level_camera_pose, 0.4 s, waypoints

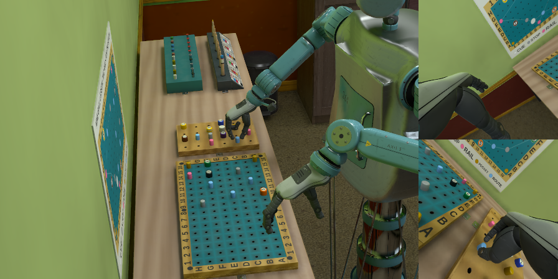R 24 1140 1951, -6 100 0, -99 -6 -8, 7, tips 15 31 124, 15 62 126, 6 43 74. L 126 861 1104, 0 100 0, 97 0 25, 96, tips 15 12 123, 21 -106 124, 4 -106 125. Base. Camera 1189, -3 51 86, 100 6 0
R506785738494600500401494492007t500500500i500500500m500500500 L532715526500600500597500525096t500500500i500500500m500500500 B500500500

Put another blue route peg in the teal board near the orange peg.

R506787738494600500400494492002t500502500i501493499m500499499
